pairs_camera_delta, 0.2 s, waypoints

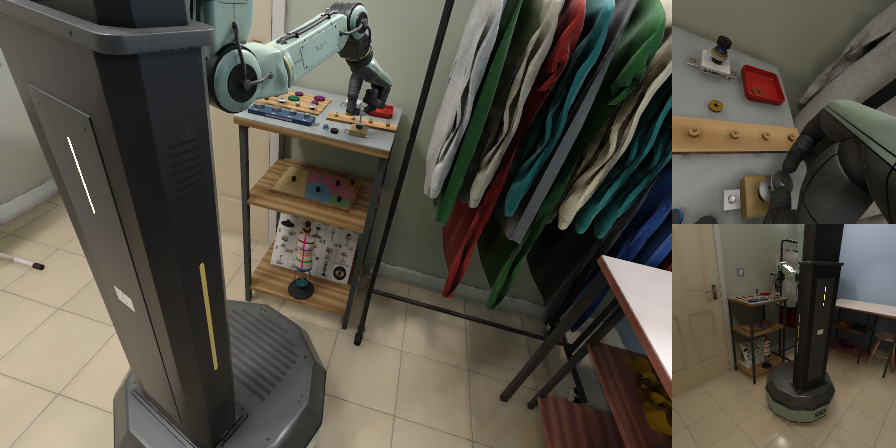R 73 -300 968, -13 79 60, 74 -33 59, 10, tips 23 35 129, 24 74 131, 8 54 76, -14 51 67. Base. Camera 1209, 13 -79 -60

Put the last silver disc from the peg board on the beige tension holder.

position x=-1 y=+8 z=+6 grip=-10 thumb thumb_x=+1 thumb_y=+6 thumb_z=-3 index index_x=+2 index_y=-7 index_z=-4 middle middle_x=+0 middle_y=+0 middle_z=+0 ring ring_x=+0 ring_y=-1 ring_z=+1 | base forward=+0 left=+0 turn_left=+0.0
